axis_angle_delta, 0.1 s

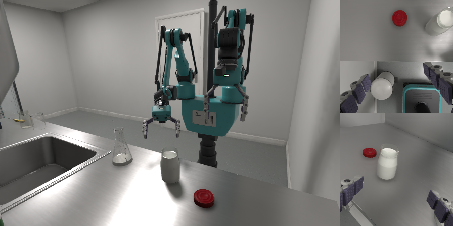R 720 53 103, 76 46 -46, 52 -85 0, 115. L 676 283 200, 21 5 -98, 21 -98 0, 100. Camera 1255 424 387, -82 -50 -28, -51 86 -4

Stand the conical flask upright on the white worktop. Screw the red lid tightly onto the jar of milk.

right position: 1.3 3.7 -0.1; rotation: 0.23 -0.33 0.91 3.3
left position: 5.5 -0.5 -3.6; rotation: 0.22 -0.76 0.61 4.1; gripper: 9.5
